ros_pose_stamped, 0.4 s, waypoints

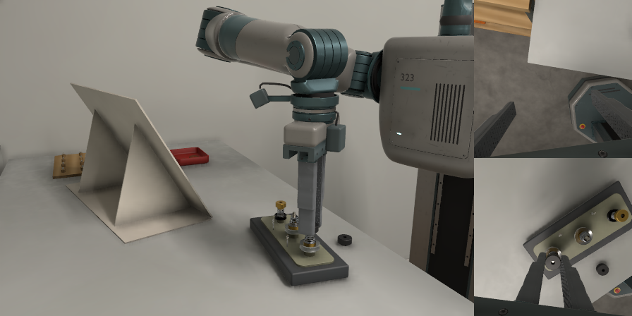R 569 59 83, 0 0 -100, -91 -41 0, 25. L 445 372 197, 0 0 -100, 0 -100 0, 128. Base. Camera 1051 489 361, -60 -76 -26, -79 62 -1
right_pose: {position: {x: 0.5688, y: 0.0586, z: 0.0827}, orientation: {x: 0.840, y: -0.543, z: 0.000, w: 0.001}}
right_gripper: {position: 0.0246}
left_pose: {position: {x: 0.4454, y: 0.3724, z: 0.1974}, orientation: {x: 1.000, y: 0.000, z: -0.001, w: 0.001}}
left_gripper: {position: 0.1280}
base: {forward: 0.0000, left: 0.0000, turn_left: 0.000}

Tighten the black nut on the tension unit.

right_pose: {position: {x: 0.5688, y: 0.0585, z: 0.0827}, orientation: {x: 0.842, y: -0.539, z: 0.000, w: 0.001}}
right_gripper: {position: 0.0406}
left_pose: {position: {x: 0.4455, y: 0.3725, z: 0.1973}, orientation: {x: 1.000, y: 0.000, z: -0.001, w: -0.001}}
base: {forward: 0.0000, left: -0.0004, turn_left: 0.001}
